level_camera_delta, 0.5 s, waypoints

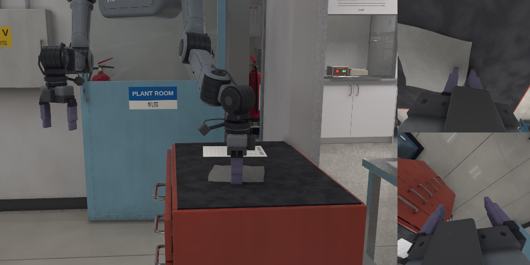R -438 232 1261, 0 100 0, -91 0 41, 94. L 99 333 1033, 0 100 3, -11 3 -99, 27. Camera 1271, 0 20 98, 100 1 0

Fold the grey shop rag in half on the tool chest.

R500500500500500500500 L500503500500500500473
